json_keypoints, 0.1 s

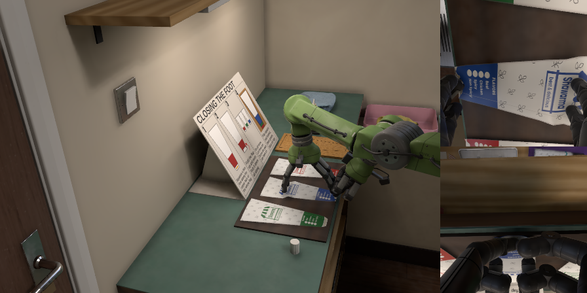R 451 -77 800, 51 0 -86, 0 100 0, 0, tips 0 0 146, 18 11 108, -18 11 108, -18 -11 108. L 534 -80 811, -15 0 -99, 99 0 -15, 126, tips 18 74 147, 18 -73 147, -18 -72 147, -18 74 146. Base. Camera 345 1086 1572, 33 -82 -46, -94 -34 -6
{"right": {"points": [389.9, -76.8, 903.5, 450.5, -86.9, 799.9, 450.6, -66.9, 799.9], "thumb": [-0.2, 0.4, 146.3], "index": [18.4, 11.1, 108.1], "middle": [-18.4, 11.1, 108.3], "ring": [-18.4, -11.3, 107.7]}, "left": {"points": [552.4, -79.8, 929.3, 606.6, -79.9, 799.7, 462.2, -79.2, 821.6], "thumb": [18.2, 73.6, 146.8], "index": [18.4, -72.7, 146.8], "middle": [-18.4, -71.9, 147.1], "ring": [-18.4, 74.0, 146.5]}, "base": [0.0, 0.0, 0.000]}

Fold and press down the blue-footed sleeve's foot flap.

{"right": {"points": [390.8, -76.8, 901.5, 451.0, -86.9, 797.7, 451.1, -66.9, 797.7], "thumb": [-0.2, 0.0, 147.1], "index": [18.4, 11.0, 107.9], "middle": [-18.4, 11.2, 108.5], "ring": [-18.4, -10.9, 108.4]}, "left": {"points": [555.7, -79.1, 928.7, 617.8, -79.5, 802.7, 472.3, -78.8, 815.7], "thumb": [18.0, 73.7, 146.3], "index": [18.4, -75.5, 145.9], "middle": [-18.4, -76.3, 145.4], "ring": [-18.4, 74.2, 147.0]}, "base": [0.1, 0.1, 0.000]}
